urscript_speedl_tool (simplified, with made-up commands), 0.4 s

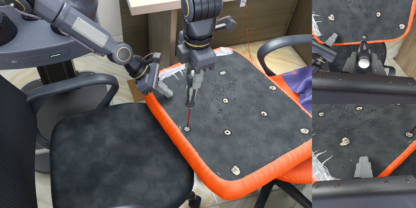R 39 817 738, 68 73 -9, -13 0 -99, 0. L 95 608 601, 0 100 0, 35 0 -94, 35. Camera 1470, 0 76 65, 100 0 0

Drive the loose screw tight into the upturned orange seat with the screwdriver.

right: speedl(in_tool([0.000, 0.000, 0.000, 0.00, 0.00, 0.00]), a=5)
right: rq_move(255)
left: speedl(in_tool([0.000, 0.000, -0.012, 0.00, 0.00, 1.38]), a=5)
left: rq_move(195)
